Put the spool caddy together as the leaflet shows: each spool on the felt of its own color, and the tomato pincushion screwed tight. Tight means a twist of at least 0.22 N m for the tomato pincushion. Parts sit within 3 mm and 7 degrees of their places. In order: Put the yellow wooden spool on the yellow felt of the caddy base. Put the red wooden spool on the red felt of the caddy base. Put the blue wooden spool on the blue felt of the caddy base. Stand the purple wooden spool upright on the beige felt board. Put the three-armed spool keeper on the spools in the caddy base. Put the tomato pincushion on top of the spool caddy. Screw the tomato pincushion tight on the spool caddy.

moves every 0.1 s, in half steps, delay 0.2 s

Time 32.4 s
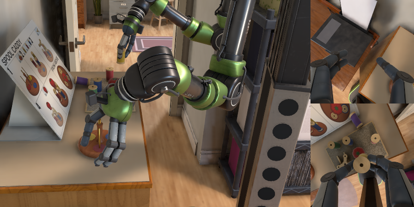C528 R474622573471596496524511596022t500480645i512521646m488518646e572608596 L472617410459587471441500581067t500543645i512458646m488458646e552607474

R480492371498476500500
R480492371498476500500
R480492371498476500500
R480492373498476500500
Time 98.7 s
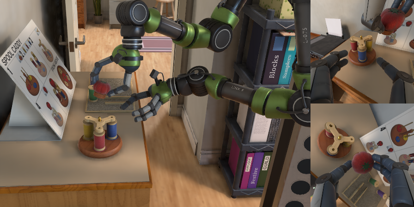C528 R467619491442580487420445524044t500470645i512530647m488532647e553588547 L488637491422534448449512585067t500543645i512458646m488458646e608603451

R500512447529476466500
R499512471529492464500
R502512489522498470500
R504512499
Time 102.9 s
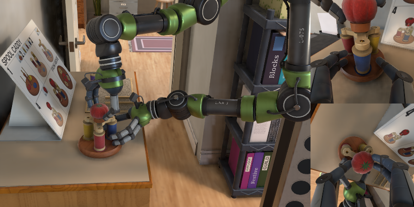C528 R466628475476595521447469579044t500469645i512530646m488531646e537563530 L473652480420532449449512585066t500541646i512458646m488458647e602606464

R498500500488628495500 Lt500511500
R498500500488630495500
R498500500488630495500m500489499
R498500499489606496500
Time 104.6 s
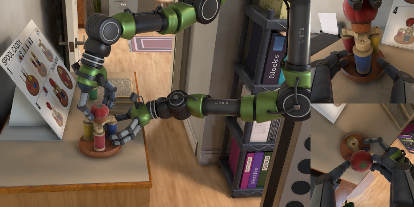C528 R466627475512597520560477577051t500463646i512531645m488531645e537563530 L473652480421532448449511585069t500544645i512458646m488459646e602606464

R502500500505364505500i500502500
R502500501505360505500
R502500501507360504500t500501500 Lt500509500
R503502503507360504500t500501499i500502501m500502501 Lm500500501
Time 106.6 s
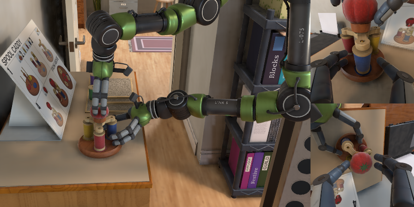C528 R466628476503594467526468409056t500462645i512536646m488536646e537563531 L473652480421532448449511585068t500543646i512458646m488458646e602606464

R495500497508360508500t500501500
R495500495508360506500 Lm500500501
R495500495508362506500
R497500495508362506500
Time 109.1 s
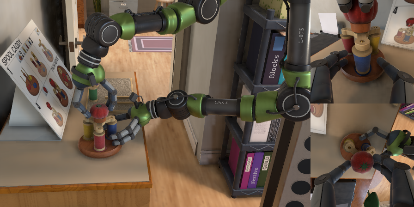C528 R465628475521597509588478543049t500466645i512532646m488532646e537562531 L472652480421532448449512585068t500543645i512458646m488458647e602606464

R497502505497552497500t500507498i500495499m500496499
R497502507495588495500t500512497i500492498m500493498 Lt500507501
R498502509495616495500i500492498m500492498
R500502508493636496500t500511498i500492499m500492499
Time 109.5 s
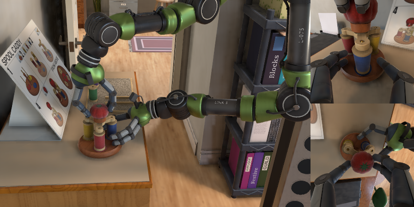C528 R465628476524597501596477518047t500467645i512531646m488531646e537562531 L472652480421532448449512585068t500543645i512458646m488458647e602606464

R502500508492644494500
R502502508492646494500
R504502507492646494500
R505502505492646494500 Lm500501500
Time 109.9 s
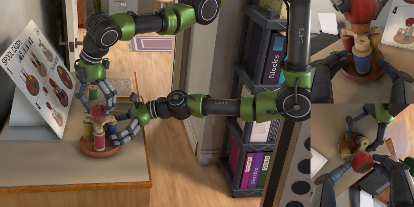C528 R465628476518596478578472444047t500468645i512531647m488531647e537563531 L472652480421532448449511585068t500543646i512458646m488457647e602606464

R505502505492646492500
R507502503492646492500
R506502501492646492500i500490498m500491498
R506502499492646492500
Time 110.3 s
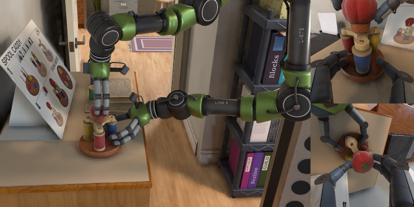C528 R466628477495594466507467406046t500468644i512532647m488531647e537564531 L472652480420532448449511585068t500543646i512458646m488457647e602606464

R503504497490646492500
R503504495490646492500 Lt500508500m500502500
R501504496490646492500
R499502494490646492500
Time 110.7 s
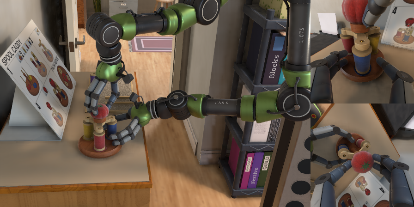C528 R467628476472593477432464436046t500469644i512532647m488531647e537563531 L472652480420532448449511585068t500543646i512458646m488457646e602606464

R499504494488646495500 Lm500502501
R497504495488646495500
R495504495488646495500
R493504496488648495500
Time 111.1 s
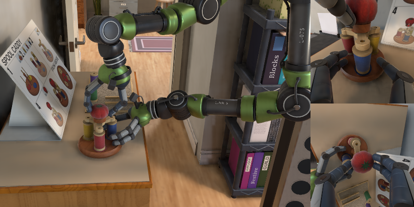C528 R467628476465594500407465512045t500469644i512531647m488531647e537563531 L473652480421532448449511585068t500543646i512458646m488458647e602606464

R491504496488648495500
R491504498488648495500
R490504500488648495500
R490504500488648495500
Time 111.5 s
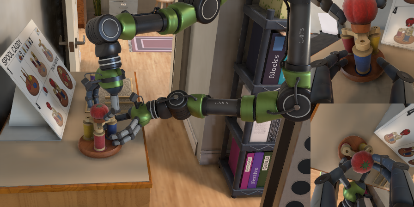C528 R466628475478595522449470580046t500468645i512531647m488530646e537562530 L473652480421532448449511585068t500544646i512458646m488458647e602606464

R490504502488648495500
R490504502489646496500
R491504504489638498500i500494499m500494500
R492504502490598500500 Lm500501500
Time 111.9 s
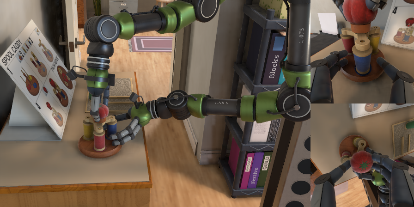C528 R466628475504597526528474592046t500466645i512529646m488529646e536561530 L473652480421532448449511585068t500543646i512458646m488458647e602606464

R494504501492552502500
hold
hold
hold
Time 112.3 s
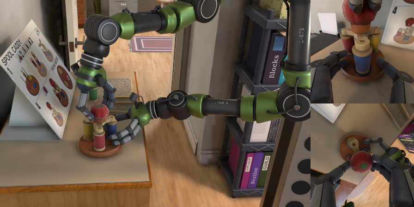C528 R466628475515597518564476573046t500466645i512530646m488529646e536562530 L472652480420532448449511585068t500543646i512458646m488458647e602606464

R496504501499500502500 Lt500507499m500502500
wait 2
Lt500507500
Rt500506499i500497500m500497500 Lm500502501
Rt500499500i500499500m500499500
R496504501499496502500t500498500i500501500m500501500 Lt500507501
R496504501499490502500t500497500i500503500m500503500
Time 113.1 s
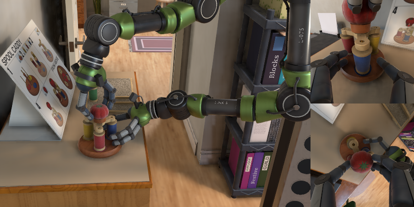C528 R466628475515597518565477573047t500466645i512530646m488530647e536562530 L472652480421532448449512585068t500543645i512458646m488458646e602606464

R498502499501464504500t500497500i500504500m500504500
R500502498505422505500t500497500i500504500m500504500
R502500500507386504500t500499500i500504500m500505500
R504500499507366504500
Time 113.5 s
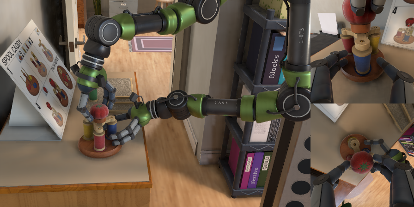C528 R466629475509597522550477584055t500462645i512534646m488533647e537563531 L472652480421532448449511585068t500543645i512458646m488458647e602606464

R504500499507362504500 Lm500502500
R502500501505360505500
R502500501505360505500
R503500503507358504500 Lm500503500
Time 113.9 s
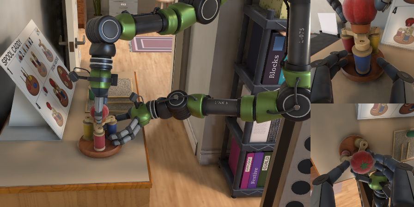C528 R466628475486596525476472593058t500462645i512537646m488537647e537563531 L472652480420532448449511585068t500543645i512458646m488458647e602606464

R503502505507358504500
R501502506509358504500
R501502506509360504500
R499500506509360504500
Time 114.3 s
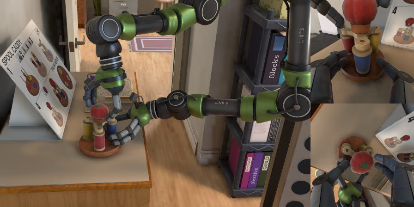C528 R466629476467594509416467543058t500462645i512537646m488537647e537563531 L472652480420532448449511585068t500543645i512458646m488458646e602606464

R499500506509360504500
R498500509509360504500
R497500507509360504500
R497502507509360504500
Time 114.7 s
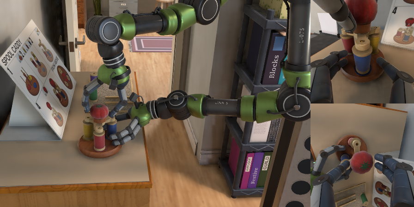C528 R466628476466593488410464475058t500462645i512537646m488537647e537563531 L472652480420532448449511585068t500543645i512458646m488458646e602606464

R495502505509360504500
R493500504510360506500 Lm500503501
R493500504510358506500
R494500501510358506500
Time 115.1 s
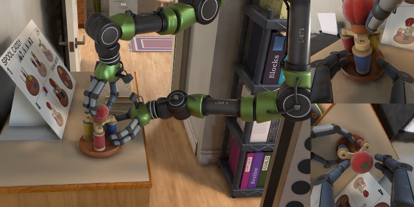C528 R466628476484593468469465412058t500462645i512537646m488537647e537563531 L472652480420532448449511585068t500543645i512458646m488458647e602606464

R494500501510358506500
R494500499510360506500 Lt500506500
R494502499508360508500 Lm500503500
R493502497508360508500
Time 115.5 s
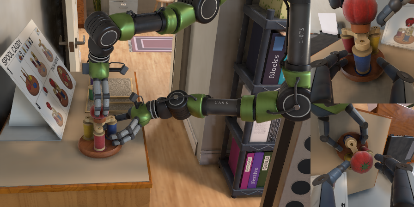C528 R466628476509595470547469417058t500462645i512537646m488537647e536562531 L473652480421532448449512585068t500543645i512458646m488458647e602606464

R495502497508360508500
R495500497508360506500
R497500497508360506500
R497500497508360506500
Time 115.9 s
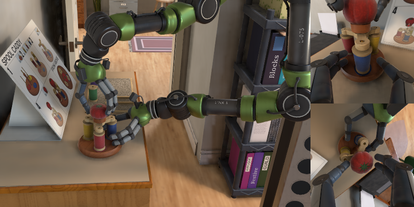C528 R466628476524597489594475479058t500462645i512537646m488537647e537562531 L472652480421532448449511585068t500543645i512458646m488458647e602606464

R497500497506384507500
R495500497503428505500
hold
R496502501 Lt500506501
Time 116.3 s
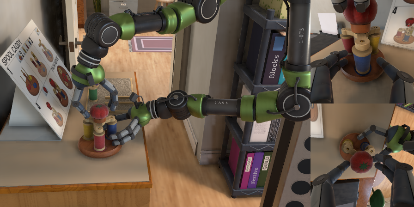C528 R465628475521597509587477543058t500462645i512537646m488537647e537562530 L472652480421532448449511585068t500543645i512458646m488458647e602606464

hold
hold
R499502504t500504500i500496501m500496500
Rt500505500i500495501m500495500
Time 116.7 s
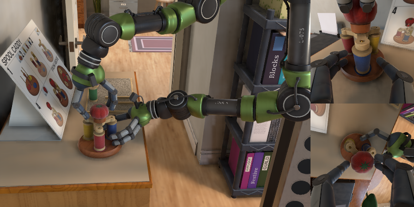C528 R465628475520598510586478547058t500462645i512537646m488537647e537562530 L472652480420532449449511586068t500543646i512458646m488458647e602606464

R497502505500502500500t500505500m500495500
R497500503500504500500t500505500i500495500m500495500 Lt500507500
R497500503500510498500t500499500i500495500m500495500
R497500503498522499500t500499500i500498500m500500499 Lt500507499
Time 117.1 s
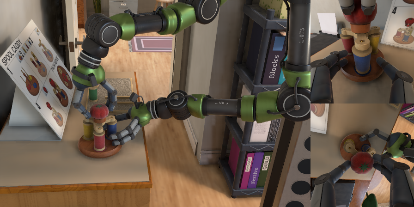C528 R465628476520597510586478546049t500466645i512532647m488533647e537563531 L473652480420532449449511586068t500543646i512458646m488458647e602606464

R497502505495560497500t500505499i500497499m500497499 Lm500504499
R497502505493598496500t500510498i500495499m500494499
R497502507493626496500t500513497i500492498m500491499 Lt500506500
R497500507493638496500 Lm500504500
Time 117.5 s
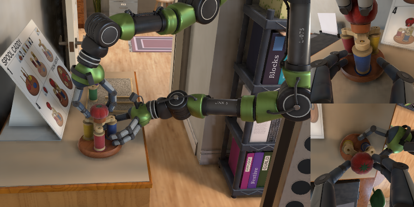C528 R465628476524597501595477519047t500467645i512530647m488532646e537563531 L472652480420532448449511585068t500543645i512458646m488458646e602606464

R499500506493642496500i500491498m500491498
R501500506492642494500m500490498
R501500506492642494500
R501500504492642494500 Lm500505501
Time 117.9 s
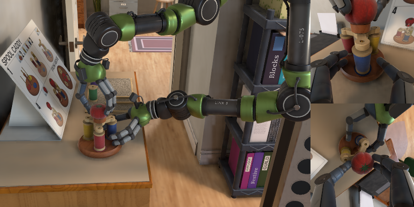C528 R465629477518596478579473444046t500468645i512530647m488532647e537564531 L472652480420532449449511585068t500543645i512458646m488457646e602606464

R503500503492640494500
R503500503492640492500
R502500501492640492500
R502500500490642492500
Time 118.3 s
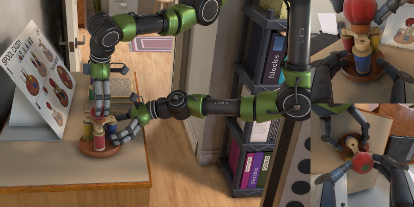C528 R466629477496594467511468406046t500469644i512531647m488532647e538564531 L472652480421532448449511585068t500544645i512458646m488458647e602606464

R500500500490642492500
R500500498490642492500
R500502498490642492500 Lt500505501
R498502499490642492500
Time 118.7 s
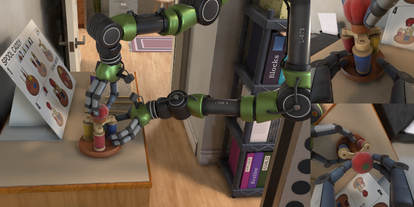C528 R467628476474593475437464431045t500469644i512531647m488531647e537563531 L473652480421532448449512585068t500544645i512458646m488458647e602606464

R497502497488642493500
R495502497488642493500 Lm500503500
R494502499488642495500
R494502499490642492500
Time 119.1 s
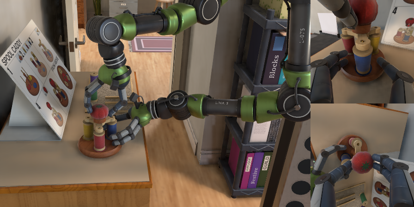C528 R467628476465593494407464492045t500469644i512531647m488531647e537563531 L473652480420532449449511585068t500544646i512458646m488459647e602606464

R494502499488642493500
R494502499488642493500 Lt500504500
R494502501488642495500
R492502502488642495500t500511498m500493499
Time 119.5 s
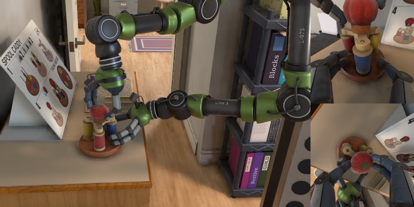C528 R466628475475595519439469573045t500467645i512529646m488530646e537562530 L473652480420532449450511586068t500544646i512458646m488458647e602606464

R492504502488642495500
R492504502488642495500 Lt500505500
R492504502488642495500i500495499m500495500
R492504502489634496500
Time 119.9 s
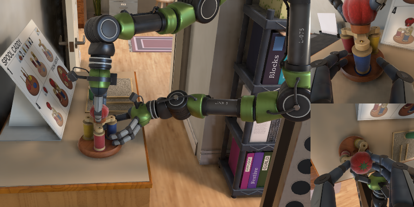C528 R465628476499596527514474596046t500466645i512528646m488529646e536562530 L472652480420532449449511586068t500543646i512458646m488458647e602606464

R494504501491594498500
R496502501494550501500
hold
hold
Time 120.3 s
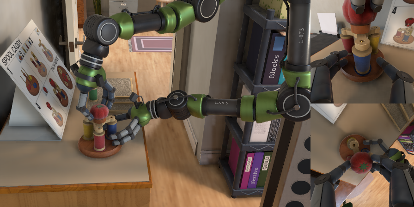C528 R465628476515597519566476572046t500466645i512529646m488529646e536561530 L472652480420532449449511586068t500543646i512458646m488458647e602606464

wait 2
Rt500507499i500497500m500497500
R498504500499498502500t500499500i500499500m500499500 Lt500505499
R498504500499494502500t500498500i500501500m500501500 Lm500505500
R498504500499482502500t500497500i500503500m500503500
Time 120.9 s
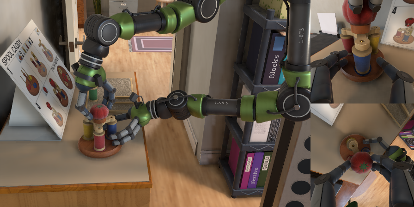C528 R465628476515597518567477570047t500465646i512529646m488530646e536562530 L472652480420532449449511585068t500543645i512458646m488458647e602606464

R500504500500442502500t500497500i500504500m500504500 Lt500505500
R502502500505402503500t500497500i500504500m500504500
R503500497505374505500t500499500i500505500m500505500 Lt500505501
R505500497506362507500i500504501
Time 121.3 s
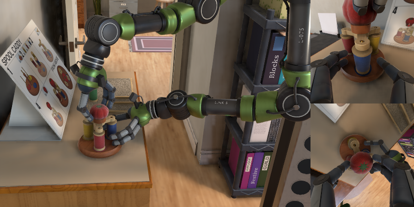C528 R465629476508597523545476586054t500462646i512533646m488533646e537562531 L472652480421532448449512585068t500544645i512458646m488458646e602606464

R504500499506358507500i500503501
R504500501508358506500
R503502503507358504500i500501500
R503502503507358504500
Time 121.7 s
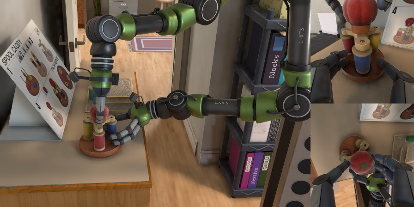C528 R466628476483596524469472591058t500461646i512537647m488537646e537564531 L472652480420532448449511585068t500543645i512458646m488458646e602606464

R501502506509358504500
R501500506509358504500 Lt500504501
R501500506509360504500
R499500506509360504500
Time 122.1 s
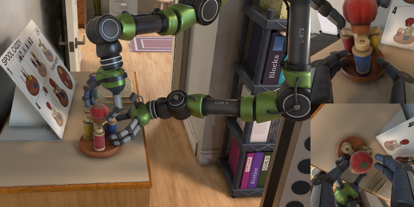C528 R466629476466594507413466535059t500461646i512537646m488537646e537564531 L472652480420532449449511585068t500543645i512458646m488458647e602606464

R499502506509360504500
R497502507509358504500 Lt500505500
R497500507509358504500
R495500505509358504500
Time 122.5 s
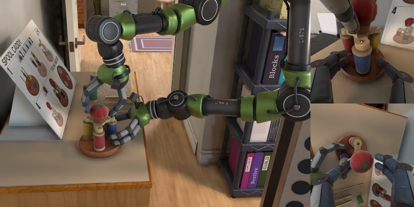C528 R466629476468593482417463458059t500461646i512537646m488537646e537563531 L472652480420532449450511586068t500543646i512458646m488458647e602606464

R495500505510358506500
R495500503510358506500
R495500503510358506500
R492500502510358506500
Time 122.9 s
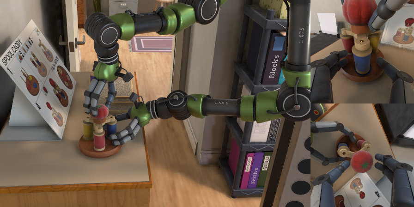C528 R466628477484593468468464412059t500461646i512537646m488537646e537563531 L472652480420532449449511586068t500543646i512458646m488458647e602606464

R492500500510358508500 Lm500506500
R494500499510360508500
R495502497510360508500
R495502497508358506500
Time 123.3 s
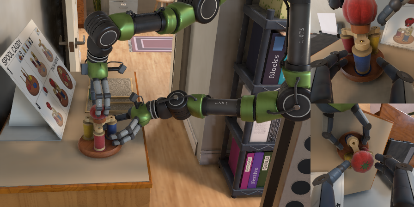C528 R465628476511595471555470422059t500461646i512537646m488537646e537562531 L472652480420532449449511586068t500543646i512458646m488458647e602606464

R495500495508358506500 Lt500505500
R495500497508358506500
R497500497508360508500
R497502497506366507500
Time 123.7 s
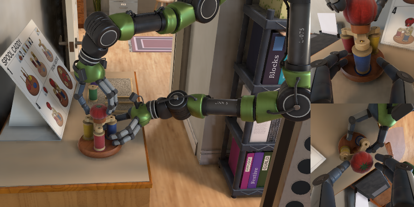C528 R465628476524597492596475489059t500461646i512537646m488537646e536562531 L472652480420532449449511585068t500543646i512458646m488458647e602606464

R497502497503406505500
R496500499501450504500
R496500501
hold
